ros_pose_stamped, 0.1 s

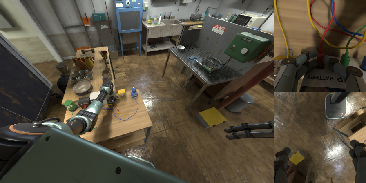R 311 -330 489, 0 0 -100, 0 100 0, 126, tips 0 -75 146, 12 74 147, -12 74 147. L 540 412 61, 6 5 -100, -59 81 0, 9, tips 0 14 143, 12 -12 146, -12 -12 146. Base. Camera 121 20 825, 61 20 -76, 31 -95 0
right_pose: {position: {x: 0.3109, y: -0.3298, z: 0.4885}, orientation: {x: 0.000, y: 1.000, z: 0.002, w: 0.001}}
right_gripper: {position: 0.1261}
right_thumb: {thumb_x: 0.0000, thumb_y: -0.0749, thumb_z: 0.1456}
right_index: {index_x: 0.0115, index_y: 0.0736, index_z: 0.1467}
right_middle: {middle_x: -0.0115, middle_y: 0.0736, middle_z: 0.1467}
left_pose: {position: {x: 0.5403, y: 0.4120, z: 0.0608}, orientation: {x: -0.309, y: 0.950, z: 0.012, w: 0.036}}
left_gripper: {position: 0.0087}
left_thumb: {thumb_x: 0.0000, thumb_y: 0.0135, thumb_z: 0.1434}
left_index: {index_x: 0.0115, index_y: -0.0123, index_z: 0.1459}
left_middle: {middle_x: -0.0115, middle_y: -0.0122, middle_z: 0.1460}
base: {forward: 0.0000, left: 0.0000, turn_left: 0.000}

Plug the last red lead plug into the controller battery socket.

right_pose: {position: {x: 0.3123, y: -0.3282, z: 0.4886}, orientation: {x: 0.000, y: 1.000, z: 0.000, w: 0.000}}
left_pose: {position: {x: 0.5543, y: 0.4229, z: 0.0608}, orientation: {x: -0.309, y: 0.950, z: 0.014, w: 0.041}}
left_gripper: {position: 0.0000}
left_thumb: {thumb_x: 0.0000, thumb_y: -0.0242, thumb_z: 0.1161}
left_index: {index_x: 0.0115, index_y: 0.0208, index_z: 0.1259}
left_middle: {middle_x: -0.0115, middle_y: 0.0224, middle_z: 0.1250}
